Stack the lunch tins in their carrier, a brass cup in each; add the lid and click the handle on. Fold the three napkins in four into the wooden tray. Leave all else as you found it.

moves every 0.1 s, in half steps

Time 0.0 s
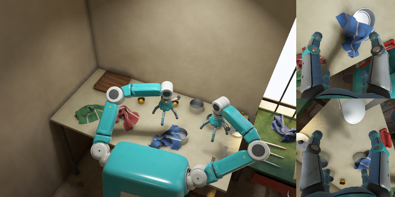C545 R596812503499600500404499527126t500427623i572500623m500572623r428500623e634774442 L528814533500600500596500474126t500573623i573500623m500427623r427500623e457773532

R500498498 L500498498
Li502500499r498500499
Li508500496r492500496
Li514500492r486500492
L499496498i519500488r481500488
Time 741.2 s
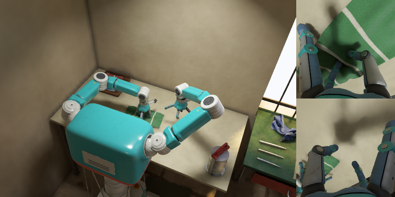C545 R552831550500600501460501409050t500468623i596500608m500532623r404500608e582749489 L495861573500600500595500470022t500516623i593500612m500480623r404500609e425795587

Lt500495500m500504500
Lt500495500m500504500
Lt500495500m500504500
Lt500495500m500504500
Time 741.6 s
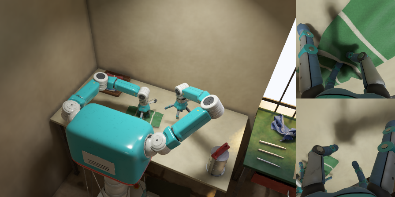C545 R552830550500600501460501409050t500468623i596500608m500532623r404500608e582749489 L495861573500600500595500470013t500510623i593500612m500484623r404500609e425795587

Lt500496500m500504500
Lt500495500m500504500
Lt500495500m500505500
Lt500495500m500499500
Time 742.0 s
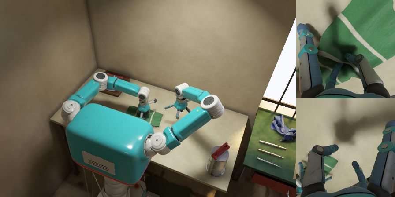C545 R552830550500600501460501409050t500468623i596500608m500532623r404500608e582749489 L495861573500600500595500470007t500505624i593500612m500485624r404500609e425795587

Lt500492495i503500498m500512494r501500501
L499504498t500484489i500500499m500524486r503500503
Lt500480484i497500502m500532478r506500505
Lt500482486i495500504r507500505
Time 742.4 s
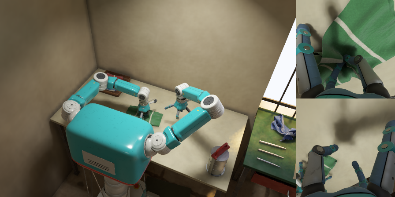C545 R552831550500600501460501409050t500468623i596500608m500532623r404500608e582749489 L495861573500600500596500470000t500502621i592500612m500490621r408500612e425795587

L499502498i495500504r506500504
L496504499i495500504m500526481r505500504
L496506501i494500504r506500504
Li494500504
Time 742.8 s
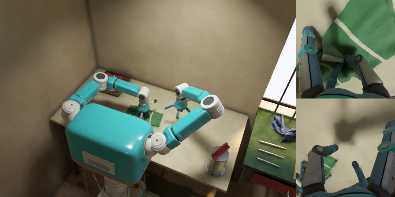C545 R552830550500600501460501409050t500468623i596500608m500532623r404500608e582749489 L495861573501600500595499470000t500502622i586500617m500491621r415500617e425795587

L498506500i495500503r505500503
Li495500503r505500503
Lr505500503
Li497500502
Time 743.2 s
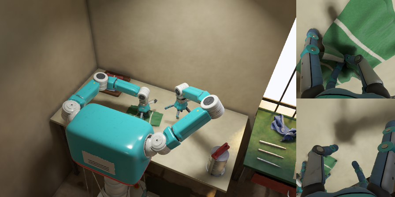C545 R552830550500600501460501409050t500468623i596500608m500532623r404500608e582749489 L495861573501600500595500470000t500502622i581500620m500491621r420500620e425795587

L498504500i498500501r502500501
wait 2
L498504500m500526480r501500500
Li499500500
Lr501500500
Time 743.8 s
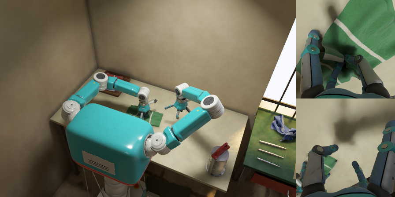C545 R552830550500600501460501409050t500468623i596500608m500532623r404500608e582749489 L495861573500600500595500470000t500502621i578500621m500490621r423500621e425795587

Li499500500r502500501
Li498500501
Li498500501
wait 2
L498496500
L498488500
L500476500
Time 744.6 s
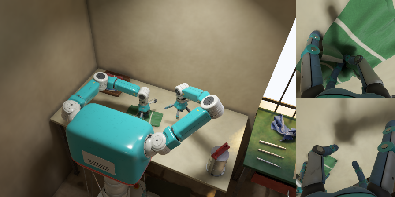C545 R552831550500600501460501409050t500468623i596500608m500532623r404500608e582749489 L495861573500600500595500470000t500502621i576500622m500491621r425500622e425794587

L500466498
L499460498
L498458500
L500458500
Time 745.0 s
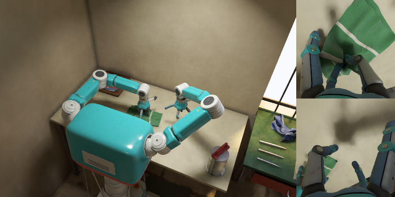C545 R552830550500600501460501409050t500468623i596500608m500532623r404500608e582749489 L495853573500600500596500470000t500502621i576500622m500491621r425500622e424790587

L500458498
L500458498
L499458498
L498460500
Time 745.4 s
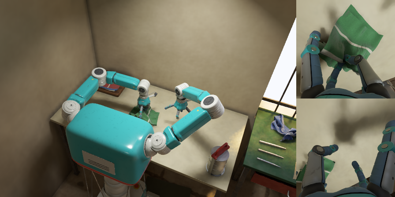C545 R552830550500600501460501409050t500468623i596500608m500532623r404500608e582749489 L495844573500600500596500470000t500502621i576500622m500491621r425500622e424785587

L500460500
L500458498
L499458498
L499458498
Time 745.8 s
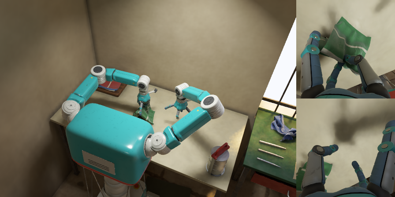C545 R552831550500600501460501409050t500468623i596500608m500532623r404500608e582749489 L495836573500600500596500470000t500502621i576500622m500491621r425500622e424781587

L500458500
L500458500
L499460498
L499458498
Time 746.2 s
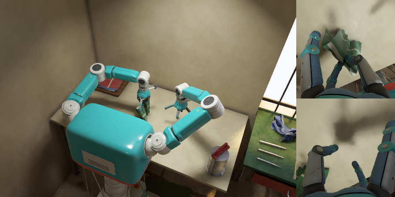C545 R552831550500600501460501409050t500468623i596500608m500532623r404500608e582749489 L495827573500600500596500470000t500502621i576500622m500491621r425500622e424776587

L500460498
L500464500
L500466500
L499474498
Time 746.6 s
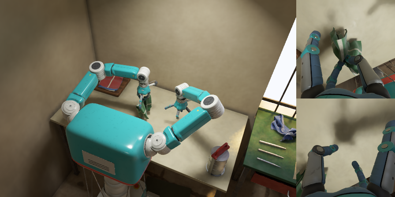C545 R552831550500600501460501409050t500468623i596500608m500532623r404500608e582749489 L495820573500600500596500470000t500502621i576500622m500491621r425500622e424772586

L499482498
hold
hold
hold
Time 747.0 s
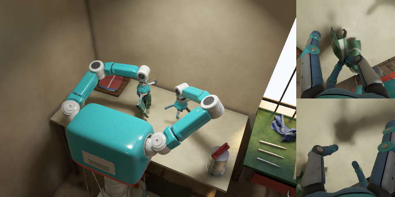C545 R552831550500600501460501409050t500468623i596500608m500532623r404500608e582749489 L495818573500600500596500470000t500502621i576500622m500491621r425500622e424771586

hold
hold
hold
hold
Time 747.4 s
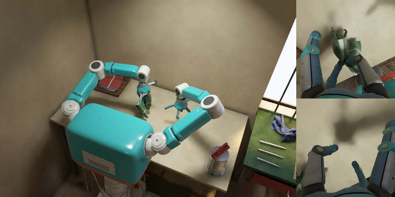C545 R552831550500600501460501409050t500468623i596500608m500532623r404500608e582749489 L495818573500600500596500470000t500502621i576500622m500491621r425500622e424771586

hold
hold
hold
hold
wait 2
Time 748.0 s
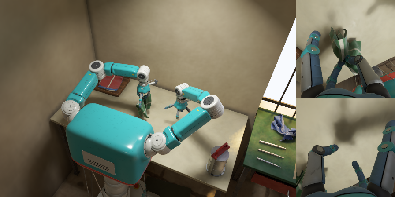C545 R552831550500600501460501409050t500468623i596500608m500532623r404500608e582749489 L495818573500600500596500470000t500502621i576500622m500491621r425500622e424771586

R496500501499506504500t500493500m500507500
R493502503498512510500t500485500m500515500e499502504
R493504504499518514500t500478500m500522500
R492504506501522515500t500476500m500525500
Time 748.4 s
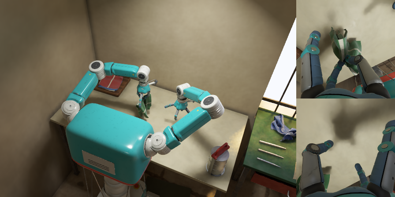C545 R551832551493600500450497413084t500451623i596500608m500548624r404500608e582750490 L495818573500600500596500470000t500502621i576500622m500491621r425500622e424771586

R488508507500524518500
R488508509499526520500m500510499
R488508509499526520500
R488510507499528520500
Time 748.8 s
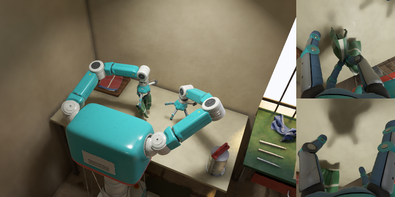C545 R548834554478598503436487425110t500438623i596500608m500561623r404500608e584753490 L495818573500600500596500470000t500502621i576500622m500491621r425500622e424771586

R488508507499528520500
R488508507499528520500
R488508507499526520500
R488508507499526520500
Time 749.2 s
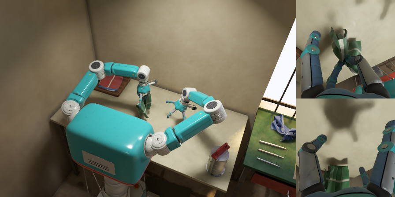C545 R545836556464593508424476439110t500438623i596500608m500562623r404500608e587757488 L495818573500600500596500470000t500502621i576500622m500491621r425500622e424771586

R488508507498524518500
R488506506498522516500
R491504502499516512500
R496502501500510508500
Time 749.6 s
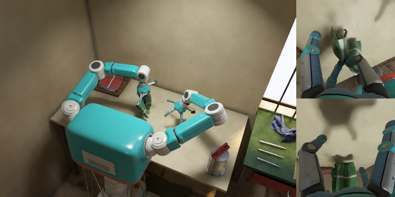C545 R543838557456589513419467451110t500438623i596500608m500562623r404500608e588760488 L495818573500600500596500470000t500502621i576500622m500491621r425500622e424771586

hold
hold
hold
L499496506
L496496516500502498500
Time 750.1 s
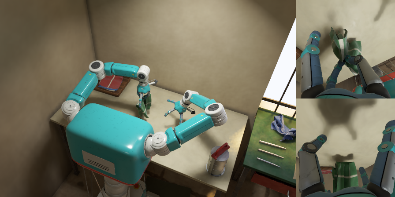C545 R543838557455588513419466452110t500438623i596500608m500562623r404500608e589761487 L495818573500600500596500470000t500502621i576500622m500491621r425500622e424771586

L494498525503502497500
L492498533503502495500
L493498537503502495500
L493498539503502495500
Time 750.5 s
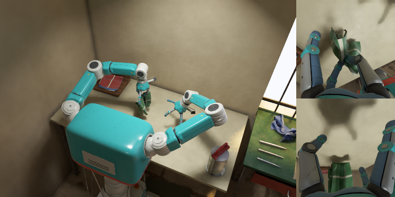C545 R543838557455588513419466452110t500438623i596500608m500562623r404500608e589761487 L494818581503600502595497469000t500502621i576500622m500491621r425500622e420772587

L492498541506502493500
L492498541506504493500
L492498541503504495500
L493498539503502495500
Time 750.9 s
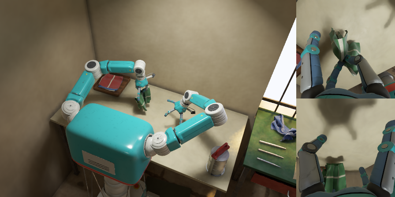C545 R543838557455588513419466452110t500438623i596500608m500562623r404500608e589761487 L492818590508600505594494466000t500502621i576500622m500491621r425500622e416773589

L491498539505502495500
L488498540505502495500
L488500540503502495500
L488502540504502493500
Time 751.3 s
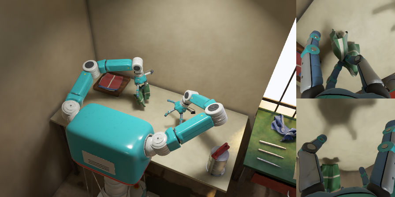C545 R543838557455588513419466452110t500438623i596500608m500562623r404500608e589761487 L490819599512599507593491465000t500502621i576500622m500490621r425500622e413774590

L488502540504502493500
L487502538503502495500
L485502538503502495500
L483504539501502494500
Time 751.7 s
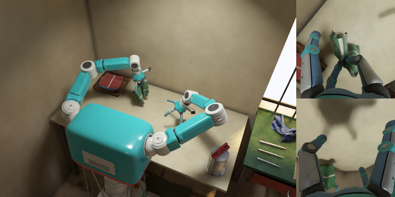C545 R543838557455588513419466452110t500438623i596500608m500562623r404500608e589761487 L488820608517598509592488463000t500502621i576500622m500490621r425500622e408775591

L483504539501502494500
L485504538503500495500
L486504536503500495500
L485504538501502494500
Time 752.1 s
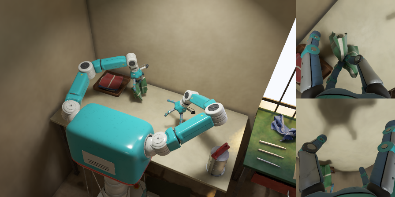C545 R543838557455588513419466452110t500438623i596500608m500562623r404500608e589761487 L485821617521597511591485462000t500502621i576500622m500490621r425500622e405777592

L483504539501502494500
L483506537503502495500
L484506535503502495500
L480508534503500495500
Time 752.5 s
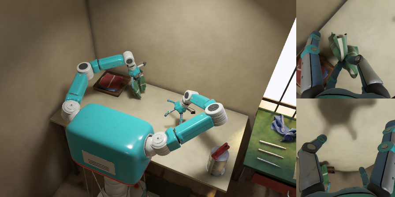C545 R543838557455588513419466452110t500438623i596500608m500562623r404500608e589761487 L482823626525596511590482460000t500502621i576500622m500490621r425500622e402780593

L476510533503500495500
L473512529
L470514524500500498500
L469516519
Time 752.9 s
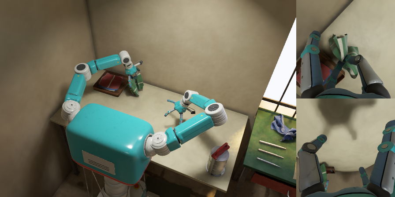C545 R543838557455588513419466452110t500438623i596500608m500562623r404500608e589761487 L476826633527595513589480460000t500502621i576500622m500490621r425500622e397782593

L467518517
L466518515
L466516515
L464518512
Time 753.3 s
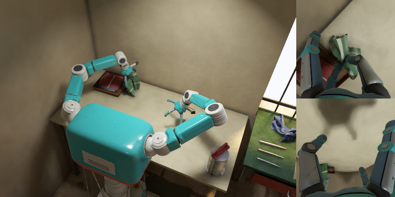C545 R543838557455588513419466452110t500438623i596500608m500562623r404500608e589761487 L469831637527595513589480460000t500502621i576500622m500490621r425500622e392785593

L464516514
L461512516
L461506516
L461502516
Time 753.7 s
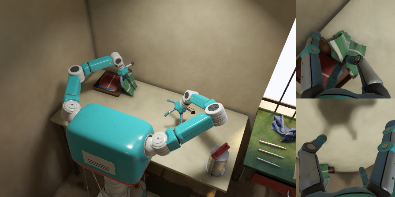C545 R543838557455588513419466452110t500438623i596500608m500562623r404500608e589761487 L461834640528595513589479460000t500502621i576500622m500490621r425500622e386786593

L459500515
L459498515
L459496515
L459498515
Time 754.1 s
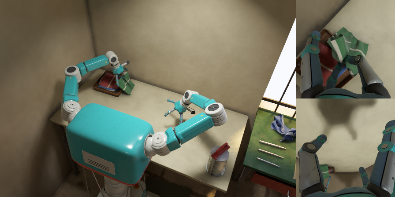C545 R543838557455588513419466452110t500438623i596500608m500562623r404500608e589761487 L452835644528595513589479460000t500502621i576500622m500490621r425500622e381786592

L459498515
L459498515
L459496515
L461498516
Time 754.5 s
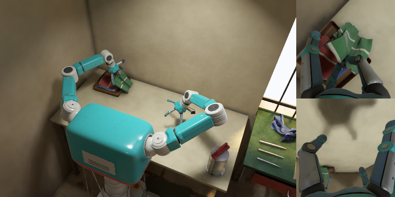C545 R543838557455588513419466452110t500438623i596500608m500562623r404500608e589761487 L443835648528595513589480460000t500502621i576500622m500490621r425500622e376787592

L464498514
L469498511
L475496509
L485496505
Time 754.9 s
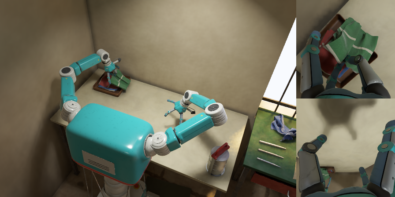C545 R543838557455588513419466452110t500438623i596500608m500562623r404500608e589761487 L437835651528595513589479460000t500502621i576500622m500490621r425500622e373787591

L491496502
hold
hold
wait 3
L496498499
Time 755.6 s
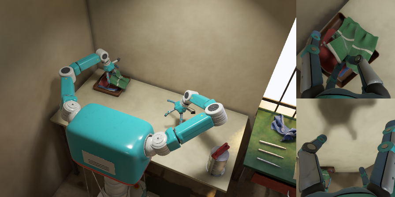C545 R543838557455588513419466452110t500438623i596500608m500562623r404500608e589761487 L436835651527595513589480460000t500502621i576500622m500490621r425500622e373787591

L489500502
L482502506
L478502507
L475502509
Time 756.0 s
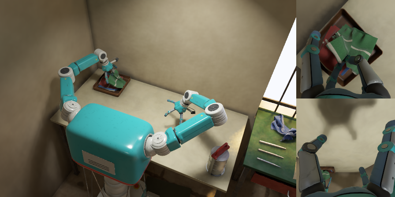C545 R543838557455588513419466452110t500438623i596500608m500562623r404500608e589761487 L432836653527595513589480460000t500502621i576500622m500490621r425500622e371787590

L473502510500502498500
L473504510
L473506510
L475508509499500498500
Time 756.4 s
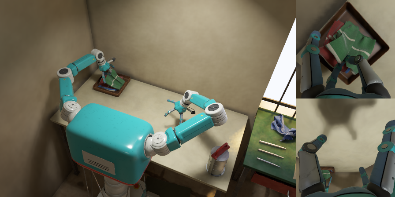C545 R543838557455588513419466452110t500438623i596500608m500562623r404500608e589761487 L426838655528595512589479459000t500502621i576500622m500490621r425500622e369788590

L475510509497500497500
L475512509497500495500
L477512509497502495500
L478510507497502495500
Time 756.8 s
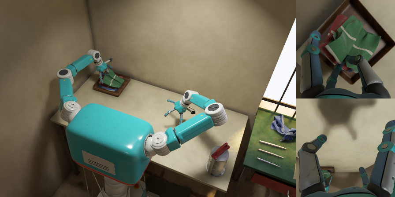C545 R543838557455588513419466452110t500438623i596500608m500562623r404500608e589761487 L421841658532594509588475459000t500502621i576500622m500490621r425500622e369790590

L482508506
L486506505499500498500
L491502502
L494500501
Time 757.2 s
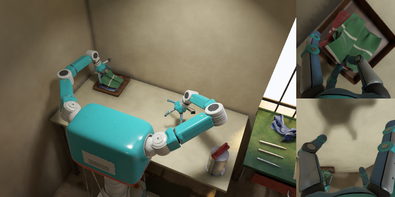C545 R543838557455588513419466452110t500438623i596500608m500562623r404500608e589761487 L419842659533594508587473459000t500502621i576500622m500490621r425500622e369791589

hold
hold
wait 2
L498500500498500500500
L496502501
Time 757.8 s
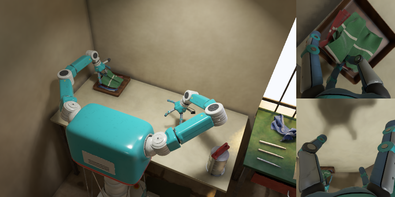C545 R543838557455588513419466452110t500438623i596500608m500562623r404500608e589761487 L418843659533594507587472460000t500502621i576500622m500490621r425500622e369792590

L493504503499500498500
L492506500
L491506502498500500500
L491504502498500500500
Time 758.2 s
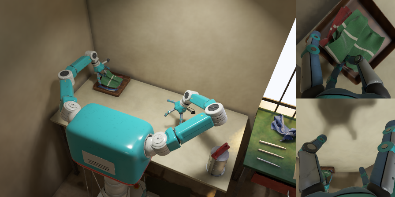C545 R543838557455588513419466452110t500438623i596500608m500562623r404500608e589761487 L417845660534594506587471460000t500502621i576500622m500490621r425500622e370793590

L493504503498500500500
L491506502498500500500
L493504503
L493504503498500500500
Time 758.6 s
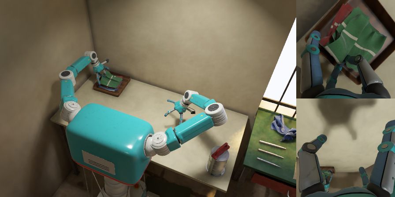C545 R543838557455588513419466452110t500438623i596500608m500562623r404500608e589761487 L415846661534594505587470460000t500502621i576500622m500490621r425500622e371794590

L493504503
L494504501499500498500
L494504501
hold
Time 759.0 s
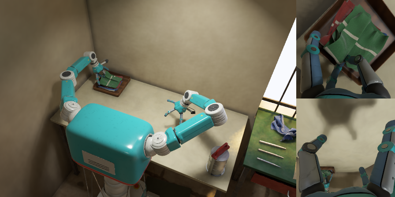C545 R543838557455588513419466452110t500438623i596500608m500562623r404500608e589761487 L414848661535593504587469461000t500502621i576500622m500490621r425500622e372795590

hold
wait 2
Lt500484488i501500499m500524482r499500499
Lt500496495i508500495m500513492r491500495
Lt500511500i515500491m500497499r484500490
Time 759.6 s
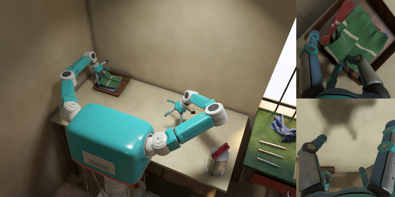C545 R543838557455588513419466452110t500438623i596500608m500562623r404500608e589761487 L414848661535593504587469461000t500503621i579500620m500491621r420500620e373795590

Lt500517502i516500490m500490502r485500490
Lt500518503i514500491m500487503r489500492
Lt500510502m500490503r493500495
Lm500496501
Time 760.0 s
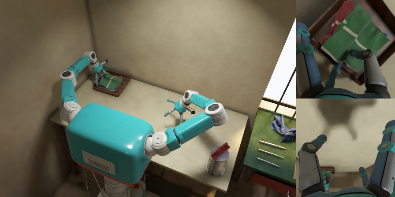C545 R543838557455588513419466452110t500438623i596500608m500562623r404500608e589761487 L414848661535593504587469461027t500521623i595500610m500480623r406500610e373795590

Lr497500498
Lt500499500i501500499
L500498498r499500499
L500500498
hold
L500500498
